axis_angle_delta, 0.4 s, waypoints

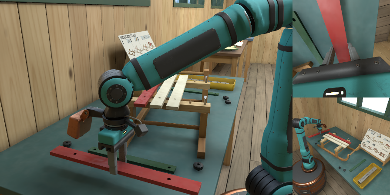R 522 252 73, 0 0 -100, 13 99 0, 41. Camera 275 813 482, 27 -91 -33, -96 -28 0

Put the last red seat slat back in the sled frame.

position: -1.4 -4.8 10.6; rotation: 0.00 0.00 -1.00 13.7; gripper: 3.1
